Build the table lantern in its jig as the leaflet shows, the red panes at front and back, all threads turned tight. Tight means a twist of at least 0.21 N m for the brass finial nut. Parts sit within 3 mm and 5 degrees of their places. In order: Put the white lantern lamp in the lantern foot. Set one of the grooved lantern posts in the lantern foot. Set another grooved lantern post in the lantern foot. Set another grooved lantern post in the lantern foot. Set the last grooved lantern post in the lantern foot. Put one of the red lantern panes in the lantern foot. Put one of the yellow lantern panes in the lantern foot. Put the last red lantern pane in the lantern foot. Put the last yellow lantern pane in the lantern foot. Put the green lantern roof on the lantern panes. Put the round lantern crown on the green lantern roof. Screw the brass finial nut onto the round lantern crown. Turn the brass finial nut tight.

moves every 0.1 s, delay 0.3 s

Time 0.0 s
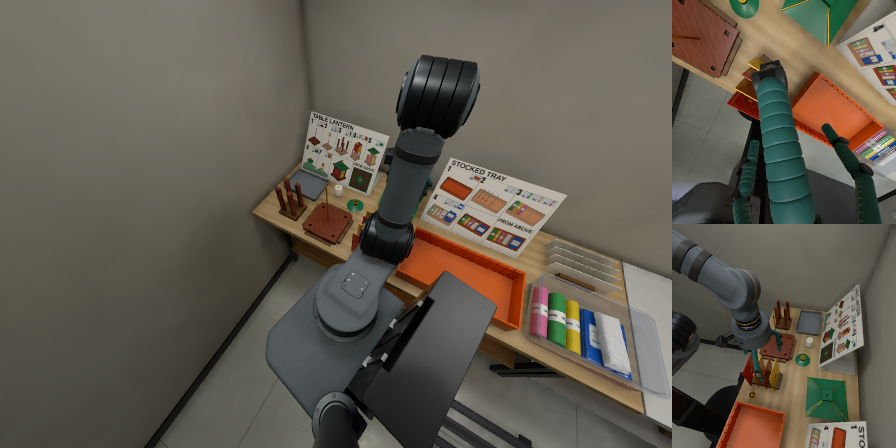C556 R552646376500600499567500574128e534540330

hold
R497500504
R491499511500501500460
R484504520500503498460
R477514529501506496460
R471521535501508495460
R470523538502510495460
R471523538503512494464
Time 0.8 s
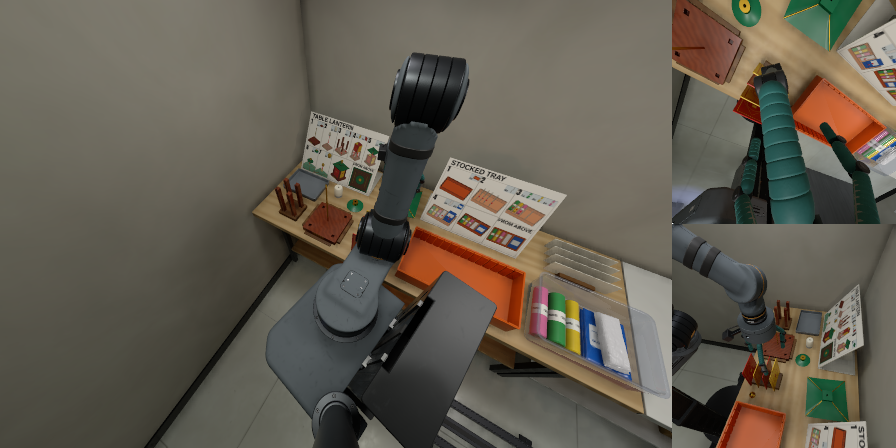C556 R546648384503600500571498571115e530541337

R471523537504513493500
R470523537504514492500
R470523538504514492500
R470523539505514492500
R471522538506514492500
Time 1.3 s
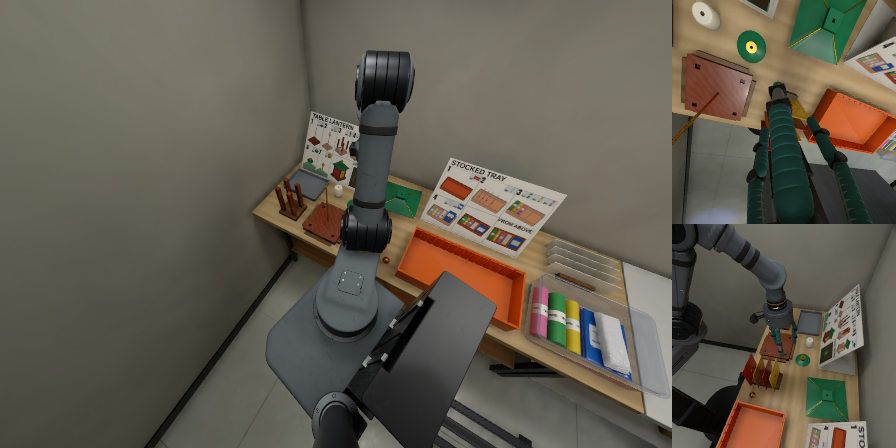C556 R530661404515599501584487553070e517549359

R471522537506513493500
R471522537506512493500
R471523538506512494500
R470523538506510494500
R473524535506508495500
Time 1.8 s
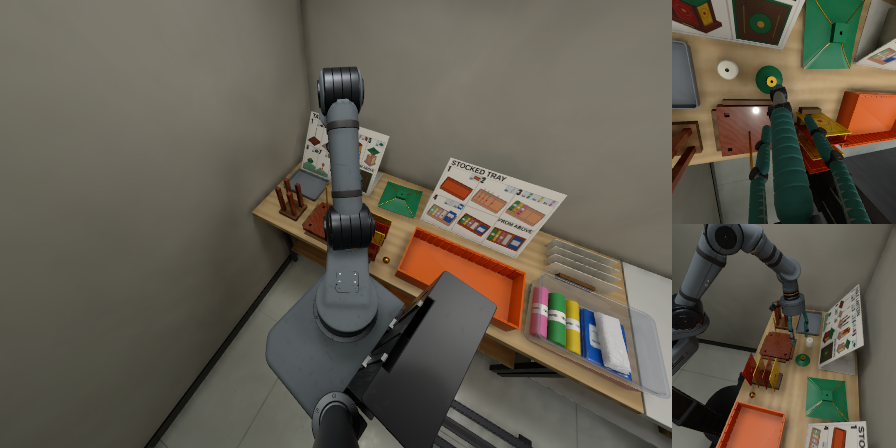C556 R515673424529596503591472529070e499564378

R477526530505506497500
R485526521503503498500
R493523511
R498515505
hold
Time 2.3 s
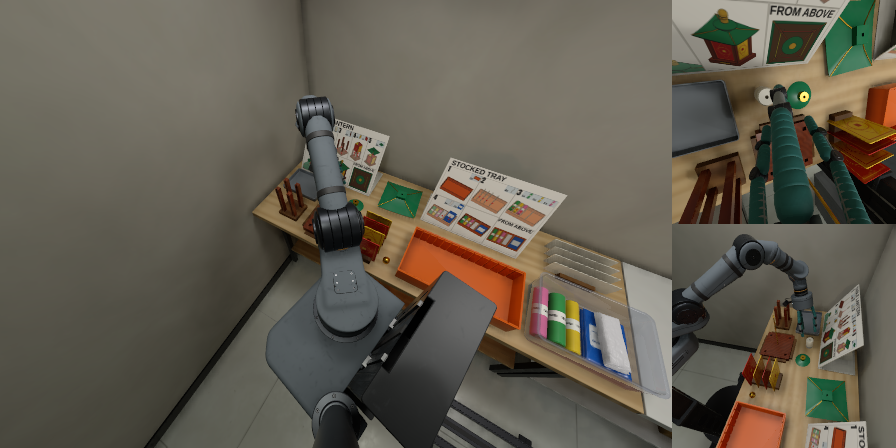C556 R502687440537593504592463514070e485585389

hold
R500500500
hold
R500505502
R499513506
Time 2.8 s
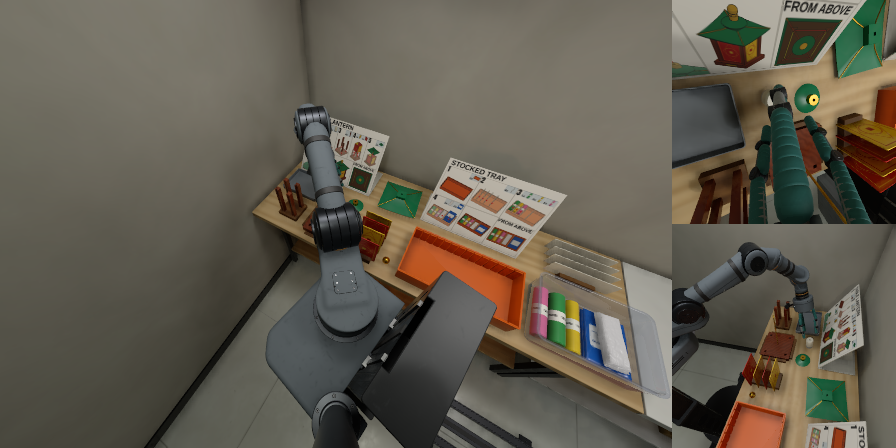C556 R501691441537593505592463514070e484589390

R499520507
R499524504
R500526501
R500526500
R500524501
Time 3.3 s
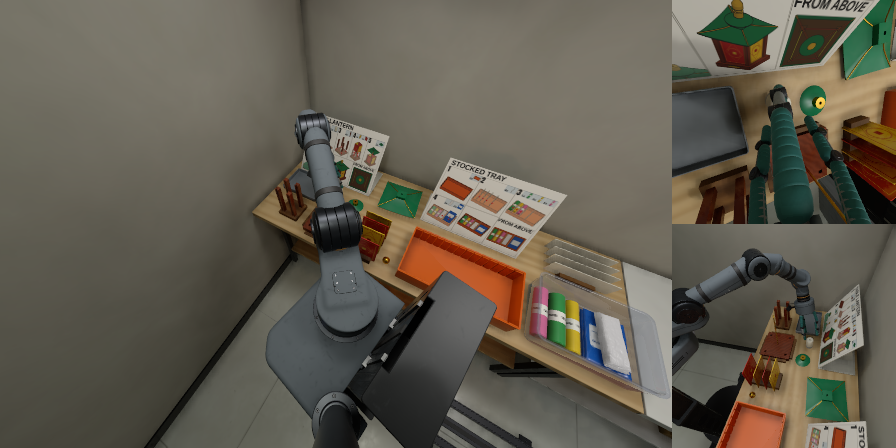C556 R501698443537593505592463514070e484596392

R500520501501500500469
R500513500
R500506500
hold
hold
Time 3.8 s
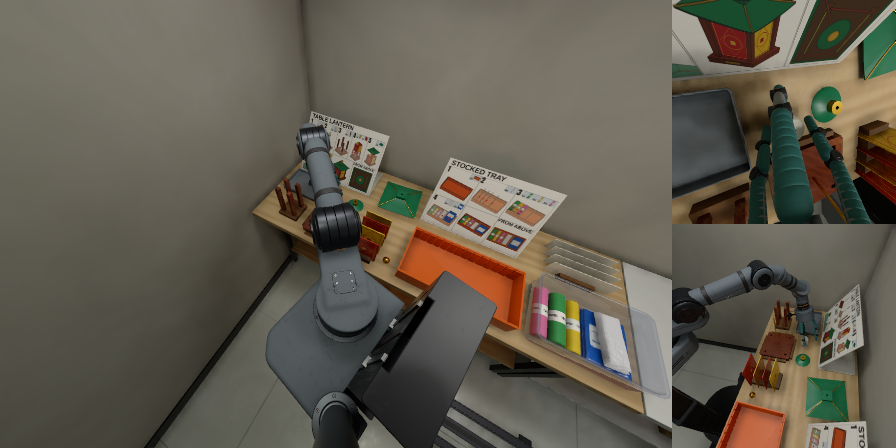C556 R501710443537593505592462513064e483606393

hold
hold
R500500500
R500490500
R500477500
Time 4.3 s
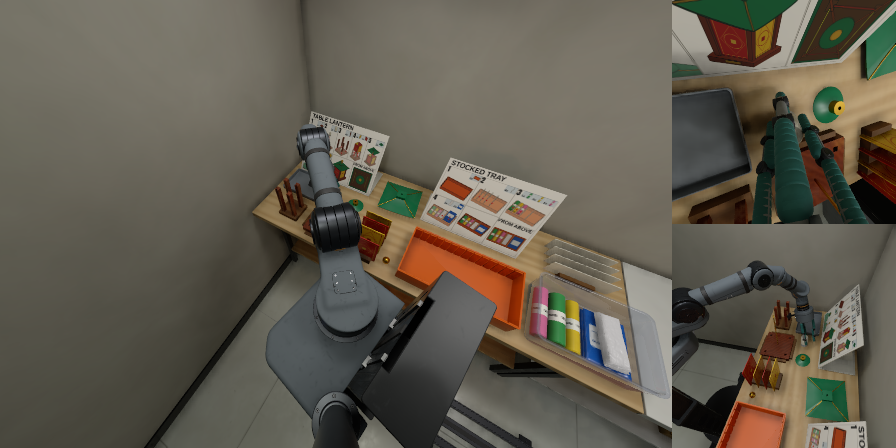C556 R500710444537593506592463513046e483606394

R500462499500500500490
R500453497
R499448495
R498448491
R497448486
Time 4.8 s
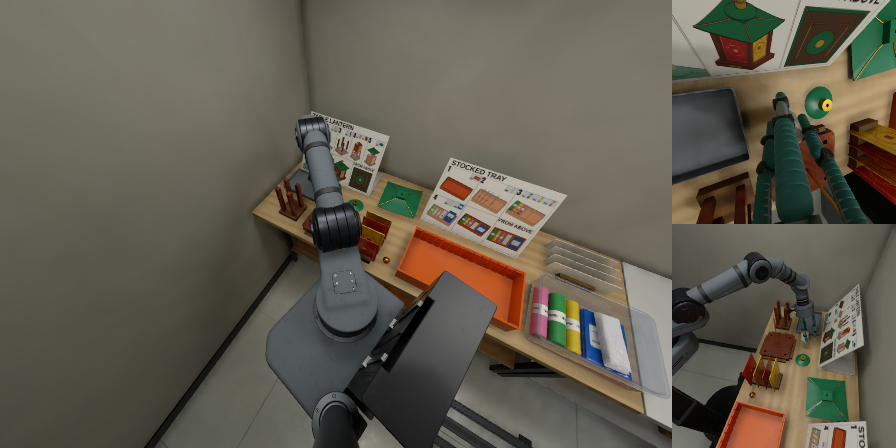C556 R500695443537593507592463513046e483593391

R496449482
R494451478499502500500e503464478
R493454474499503500500
R493456470498505500500
R491458466498506500500
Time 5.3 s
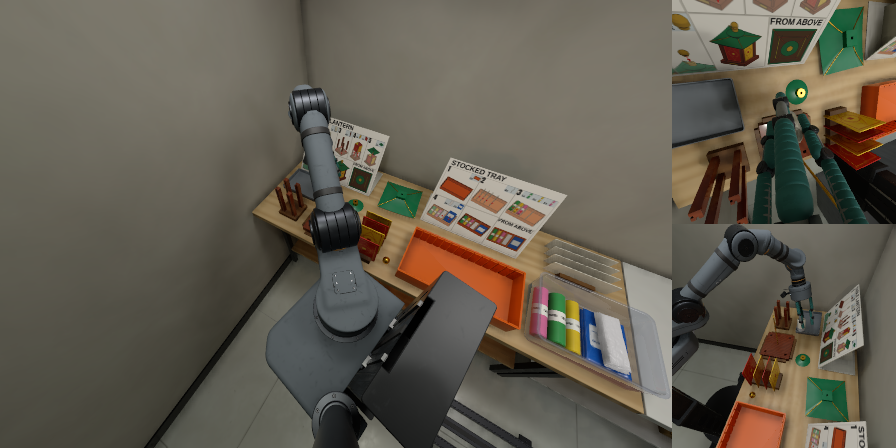C556 R498668436537593507592463512045e485571381

R489461463498506499500
R490464461499506499500
R490465460499506499500
R489465460498506500500
R489467461498505500500
